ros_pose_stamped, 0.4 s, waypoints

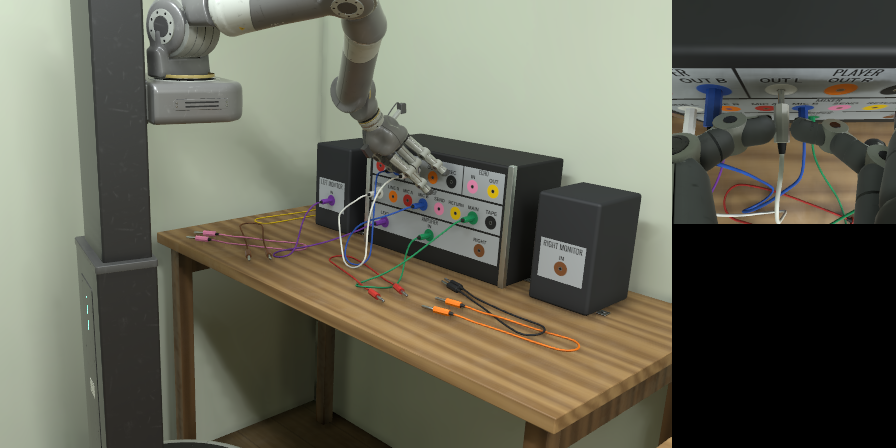R 625 -9 232, 65 11 -75, 16 -99 0, 12, tips 0 -20 158, 30 108 170, 0 16 161, -30 97 176. Camera -419 -1528 599, 47 84 -27, 88 -48 3
pose: {position: {x: 0.6254, y: -0.0087, z: 0.2319}, orientation: {x: -0.933, y: -0.077, z: -0.351, w: 0.028}}
gripper: {position: 0.0123}
thumb: {thumb_x: 0.0000, thumb_y: -0.0197, thumb_z: 0.1579}
index: {index_x: 0.0303, index_y: 0.1083, index_z: 0.1701}
middle: {middle_x: 0.0000, middle_y: 0.0159, middle_z: 0.1606}
ring: {ring_x: -0.0303, ring_y: 0.0970, ring_z: 0.1758}

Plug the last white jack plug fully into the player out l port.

pose: {position: {x: 0.5933, y: -0.0169, z: 0.2253}, orientation: {x: -0.931, y: -0.101, z: -0.348, w: 0.040}}
gripper: {position: 0.0116}
thumb: {thumb_x: 0.0000, thumb_y: -0.0187, thumb_z: 0.1580}
index: {index_x: 0.0303, index_y: 0.1200, index_z: 0.1611}
middle: {middle_x: 0.0000, middle_y: 0.0155, middle_z: 0.1604}
ring: {ring_x: -0.0303, ring_y: 0.1213, ring_z: 0.1598}
